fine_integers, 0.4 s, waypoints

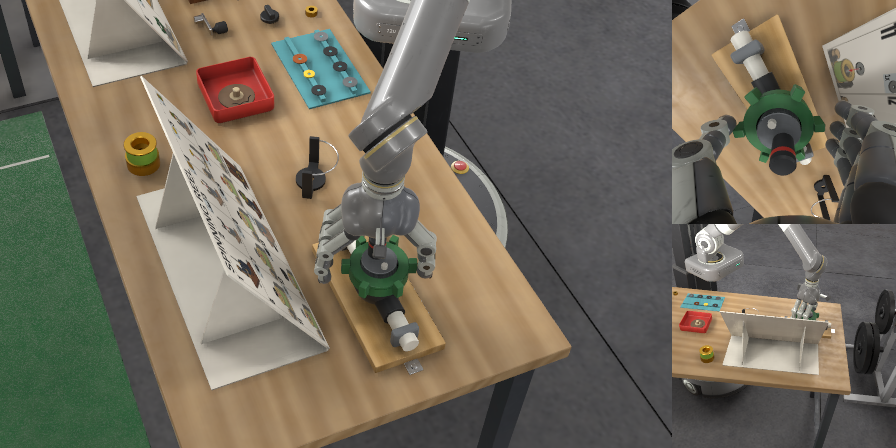R 692 -3 94, 0 0 -100, 4 -100 0, 130, tips 0 -78 176, 30 75 178, 0 75 178, -30 75 178. Camera 1629 29 1272, -65 -7 -76, -14 99 3
69222,-293,9372,31410,589,-48,13018,0,-7826,17632,3034,7523,17807,0,7522,17822,-3034,7532,17822

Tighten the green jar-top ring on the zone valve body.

69648,-87,9443,28480,13315,10,13083,0,-7834,17623,3034,7555,17801,0,7558,17815,-3034,7563,17816
